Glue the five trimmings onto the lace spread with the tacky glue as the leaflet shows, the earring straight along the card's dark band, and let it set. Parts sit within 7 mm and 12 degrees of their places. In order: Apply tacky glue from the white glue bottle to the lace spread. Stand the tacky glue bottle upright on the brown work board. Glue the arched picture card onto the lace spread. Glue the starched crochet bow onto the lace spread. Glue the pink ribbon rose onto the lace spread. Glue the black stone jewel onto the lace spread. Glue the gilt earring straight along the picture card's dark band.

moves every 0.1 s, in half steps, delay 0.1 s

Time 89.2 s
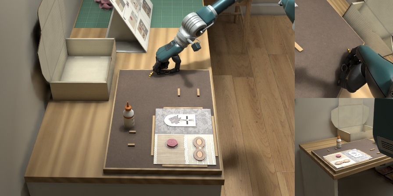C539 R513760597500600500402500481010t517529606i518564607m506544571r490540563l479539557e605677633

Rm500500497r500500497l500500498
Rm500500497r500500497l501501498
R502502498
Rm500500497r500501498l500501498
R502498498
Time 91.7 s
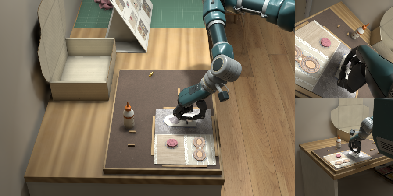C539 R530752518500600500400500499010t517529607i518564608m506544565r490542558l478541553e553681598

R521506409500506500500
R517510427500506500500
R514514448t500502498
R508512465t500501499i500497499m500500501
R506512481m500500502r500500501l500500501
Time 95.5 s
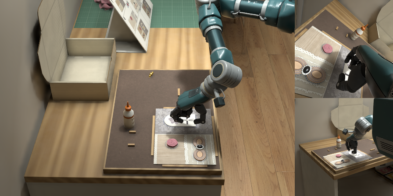C539 R527750518500600500401500513019t517523606i517570608m506543574r490542564l478540558e549681593

R461502618502514500500l500499501
R459502618502514500500r500499501
R459502618500514500500r500499501
R461502618500514500500
R461500618500514500500r500500501
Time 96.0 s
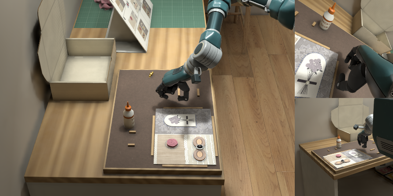C539 R516751549500600500403500525019t517523606i517570608m506543574r490540565l478539559e569679616

R459500618502514502500
R459500618502514502500e553492534
R460502616500514500500e546494526
R463504607500514500500e537498522
R468508595500512500500e526504513
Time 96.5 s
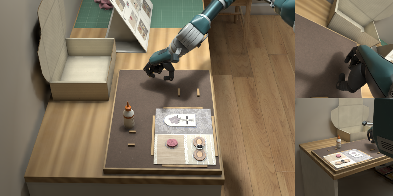C539 R505752580501600500407501537019t517523606i517570608m506543574r490540566l478539560e584677626

R475508574500510502500e515502508
R483510555502508502500
R490508532
R496508515
hold
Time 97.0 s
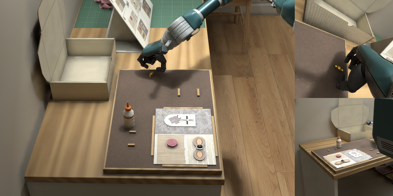C539 R499754595500600500410500543019t517523606i517570608m506543574r490540566l478539560e588678628

R502502498
hold
hold
Rt501503500i501497500
R501502496t500502500i500498499
R499504492498500500500t501504499i501496498m500500497r500500497l501501498
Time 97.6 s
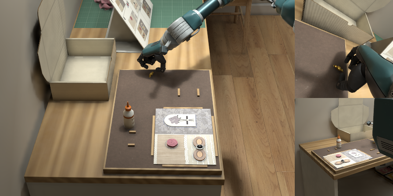C539 R499755596500600501410500543017t517524607i517569608m506543574r490540566l478539560e588678628

R497506490t500499500i500499500m500500501r499500500l501500500
R497508490t500501499i500497499m499500500r500500499l500500499
R499508494t500500501i500500501m500500502r500500501l500500501
R502510498t500501500i500499500
R502510500i500501501r500500501
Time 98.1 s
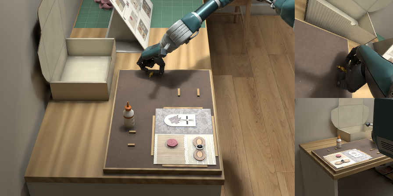C539 R498757594500600500410500543014t517526606i517566607m506543574r490540565l479539559e586679627

R502510500
R502510498
R502510498
R502510498
R502506498
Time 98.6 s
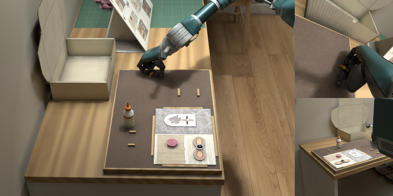C539 R498760594500600500410500543014t517526606i517567608m506543574r490540566l479539559e586680627

R502498498
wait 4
Ri499501500
Rt500501500i499499500
Rt500505500i500495500
hold
Ri501495500
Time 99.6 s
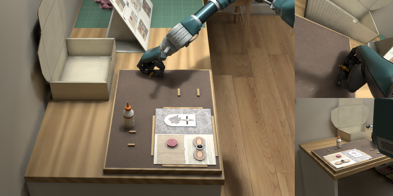C539 R498761594500600500410500543012t517528606i517566608m506543574r490540566l479539559e586680627

Ri501495500
Rt500502500i500495500
Rt500502500i500495500
Rt500503500i500495500
Rt501503500i501495500
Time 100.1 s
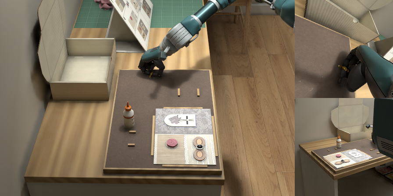C539 R498761594500600500410500543003t517533606i518558608m507543574r490540566l479539559e586680627

R504500498t500500499i500499499
Rt501502498i501497497m500500498r500500499l500500499
Rm500500497r500500497l500500497
R502500498t501504499i501496499m500500497l501500497
Rt500503499m500500497r500500497
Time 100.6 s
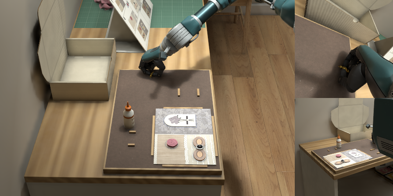C539 R498761594500600500410500543001t518534606i519556607m507543572r490540564l478539558e586680627

Rm500500497r500500497l501501498
R502502498i500496498m500500497l500500498
Rm500500497r500500497l500500498
Rm500500497l500500498
hold
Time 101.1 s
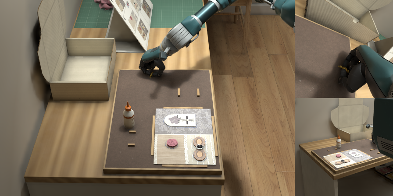C539 R498761594500600500410500543001t518534606i519556608m507544567r490540560l479540554e586680627

Rm500501498r500501498l500501499
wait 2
R502492498m500500499r499501499l500501499
R502478498
R505466491500498500500
R510464483500496500500
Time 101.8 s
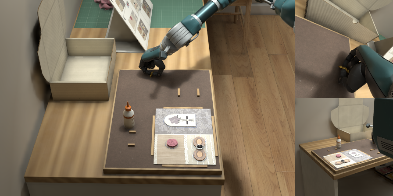C539 R498759594500600500410500543001t518534606i519556608m507544565r490542557l478541552e586680627

R516470466500494500500
R522474449500492500500
R529480430500488500500
R538488415502486500500
R542494402502484500500
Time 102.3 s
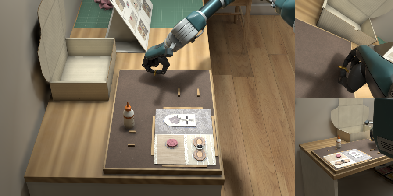C539 R503752584500600499407500537001t518534606i519556608m507544564r490542557l478542552e587678627

R545498397500482500500e468498484
R545500393500482500500
R545500393500482500500
R547500393500482500500
R547498395500482500500
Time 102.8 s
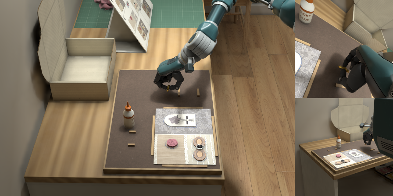C539 R514751558500600500403500522001t518534606i519556608m507544564r490542557l478542552e578678622

R546500399500484498500
R542504404500484498500e444508455
R534510419500486500500e450510454
R528514434500488500500e458510457
R522516453500492500500e472516469
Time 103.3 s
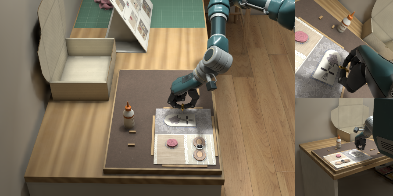C539 R525752534500600501400500508001t518534606i519556608m507544564r490542557l478542552e563681611

R516516468500494500500e484516482
R510514483e493514491
R503512494e498506496
hold
hold
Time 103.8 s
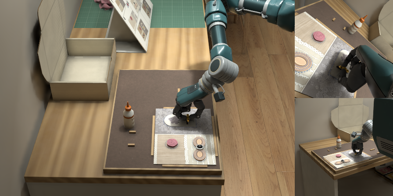C539 R528756526500600501400500503001t518534606i519556608m507544564r490542557l478542552e559684606

R502500498
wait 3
R500500498500502500500
R500502500500504500500
R498506502500506500500
R499510504498506500500
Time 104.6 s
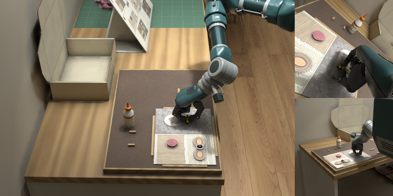C539 R528757527500600500400500505001t518534606i519556608m507544564r490542557l478542552e558684605

R498510502
R502510500500502500500
R502510498
R502510498
R502498498
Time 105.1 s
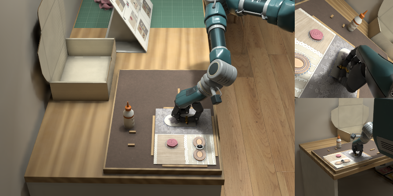C539 R527759527500600500400500508001t518534606i519556608m507544564r490542557l478542552e559686605

hold
hold
hold
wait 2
Rt500501500i501498499
R504498498t499500500i500499500
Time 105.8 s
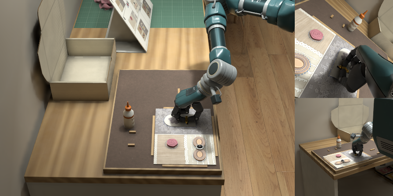C539 R527759527500600500400500508001t518534606i518556608m507544564r490542557l478542552e559686605

R502494498t500499500i500501500
R502492498t500498500i499502500
R502488500t501497500i500503499
R502480502t500495500i499506500m500500502r500500502l500499501
R503468508t500491501i499511499m500499505r500500503
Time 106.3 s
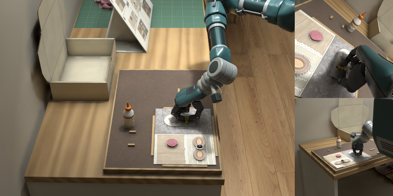C539 R527757527500600500400501508005t518532606i518559608m507544564r490542557l478542552e559685606

R502454518t498490500i498514500m500500506r500499503l501498503
R503440536t499492500m500500506r500500502l501498504
R504430550m500500505r500500502l501498503
R506422564r500500502l501499503
R505420572r500500502
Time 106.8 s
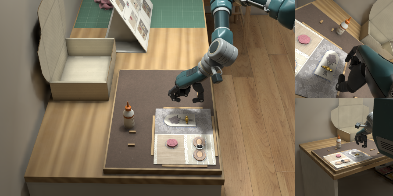C539 R528743536500600500400500508024t517520606i516574608m507544573r490541562l479538556e566677613

R505428570r500500502
R505442558r500500502l500500501
R505458540r500500502
R503472524l500501501
R502486512
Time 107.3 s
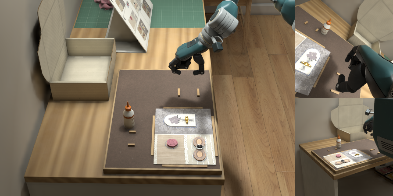C539 R528727551500600499400500508024t517520606i516574608m507544574r490541565l479538559e585671626

Rr500499501l500501501
hold
hold
hold
hold
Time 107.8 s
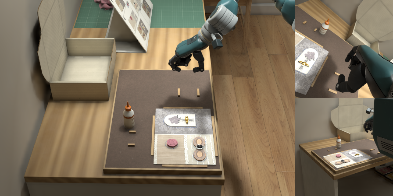C539 R528726552500600499400500508024t517520606i516574608m507544574r490540566l478539560e587671627

hold
hold
hold
hold
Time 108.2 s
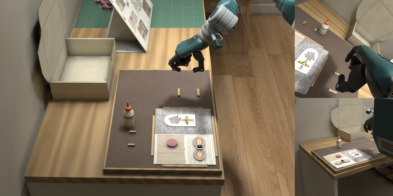C539 R528726552500600499400500508024t517520606i516574608m507544574r490540566l479539560e587671627

hold
hold
hold
hold
hold
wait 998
done
